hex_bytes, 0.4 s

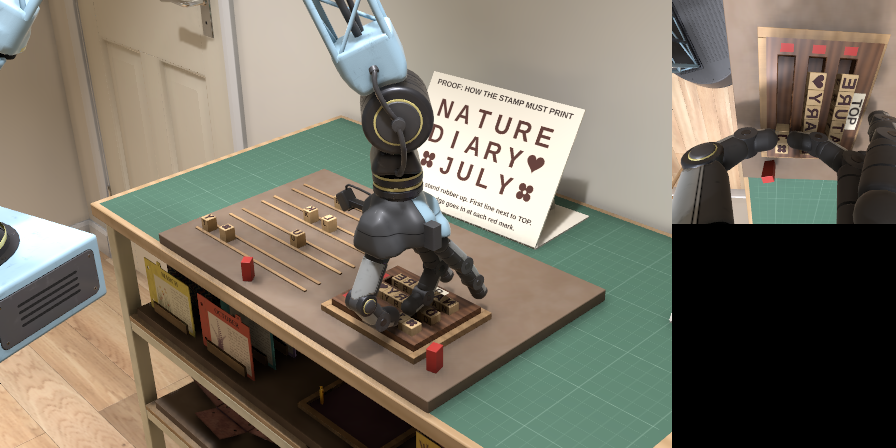R 52 645 991, 1 100 -1, 76 0 65, 11, tips 0 -20 158, 30 113 167, 0 14 160, -30 112 167. Camera 695, -2 46 89, 100 5 0

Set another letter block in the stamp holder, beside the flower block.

8088027D4800800801EB18007E180980080080080082B805800800800
